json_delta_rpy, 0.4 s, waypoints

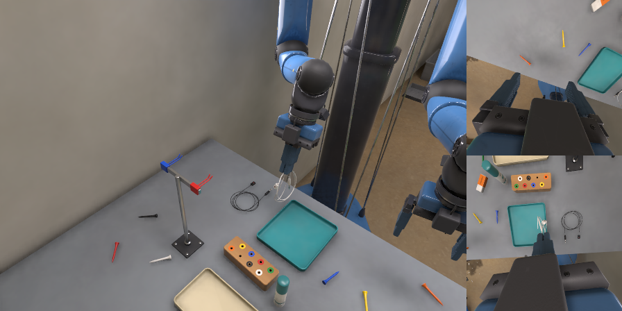R 462 -39 183, 33 -4 -94, -11 -99 0, 1. L 508 280 182, 0 0 -100, 0 -100 0, 94. Camera 1026 148 728, -65 -39 -66, -51 86 0

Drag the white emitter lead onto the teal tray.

{"right": {"position": {"x": -4.6, "y": 42.5, "z": 4.5}, "rotation": {"roll": 0.1, "pitch": -0.6, "yaw": 1.9}, "grip": 0.00}, "left": {"position": {"x": 0.1, "y": 0.1, "z": -0.1}}}
